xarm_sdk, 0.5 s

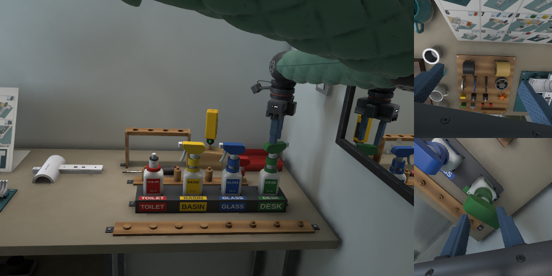R 737 -620 1032, 0 0 -100, 93 -37 0, 40. L 717 568 1107, 0 0 -100, 0 -100 0, 110. Base. Camera -257 -467 1383, 93 5 -35, 8 -99 7
right.set_servo_cartesian([737.3, -619.9, 1031.5, 180.0, -0.1, 68.3])
right.set_gripper_position(308)
left.set_servo_cartesian([716.6, 568.3, 1107.4, 179.9, 0.1, 0.0])
left.set_gripper_position(850)
base.move(0.0, 0.0, 0.0)

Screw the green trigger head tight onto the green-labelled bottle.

right.set_servo_cartesian([737.9, -619.6, 1003.8, 180.1, -0.1, 109.6])
left.set_servo_cartesian([716.5, 568.2, 1107.7, 179.9, 0.2, 0.0])
